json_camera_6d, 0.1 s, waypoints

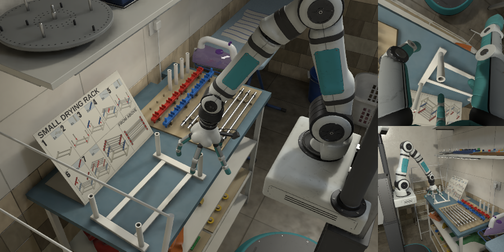R 41 104 1303, -14 74 66, -83 27 -48, 133, tips 0 -74 147, 110 -36 132, 44 61 147, -44 60 147, -111 -36 131. Base. Camera 1921, 0 -75 -67
{"arm": {"position": [0.041, 0.104, 1.303], "rotation": [0.534, 0.619, -0.576, -0.834, 0.273, -0.480], "gripper": 0.133, "thumb": [0.000, -0.074, 0.147], "index": [0.110, -0.036, 0.132], "middle": [0.044, 0.061, 0.147], "ring": [-0.044, 0.060, 0.147], "little": [-0.111, -0.036, 0.131]}, "base": [0.000, 0.000, 0.000]}

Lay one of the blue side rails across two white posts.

{"arm": {"position": [0.038, 0.084, 1.293], "rotation": [0.536, 0.613, -0.581, -0.835, 0.284, -0.472], "gripper": 0.113, "thumb": [0.000, -0.068, 0.147], "index": [0.112, -0.036, 0.130], "middle": [0.036, 0.049, 0.147], "ring": [-0.035, 0.049, 0.147], "little": [-0.112, -0.036, 0.130]}, "base": [0.000, 0.000, -0.001]}
